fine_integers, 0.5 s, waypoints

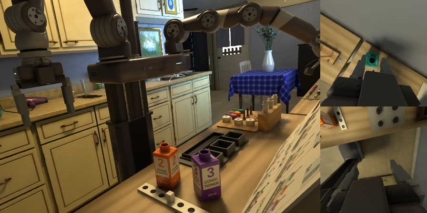R 162 -470 241, 0 0 -100, 0 -100 0, 94. L 686 429 151, 44 17 -88, 38 -93 1, 43. Base. Camera 715 -634 347, -69 69 -23, 72 68 -11
16184,-46998,24073,-31366,7,18,9400,68551,42923,15104,-29131,-5747,-7296,4303,0,0,0

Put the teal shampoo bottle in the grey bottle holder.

16162,-47119,24019,-31415,-2,16,9400,68841,43198,14704,-29085,-5691,-7469,4303,4,-3,-2
